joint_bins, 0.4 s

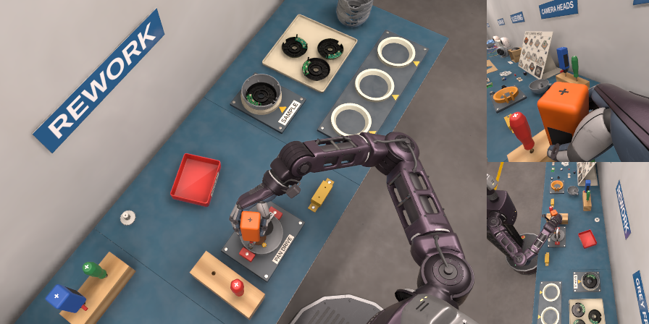R joints 75 46 -62 108 108 -57 35, 448 -6 226, -43 59 -68, 80 60 1, 36, tips 13 13 105, 17 62 105, 3 62 105, -10 62 102, -23 60 92. Torso joints 590. Base. Camera 254 181 1177, 31 -30 -91, -76 -65 -4

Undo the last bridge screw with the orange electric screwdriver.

130 126 129 124 129 126 128 69 128 128 128 128 128 128 128 128 128 128 128 128 128 128 128 128 128 128 128
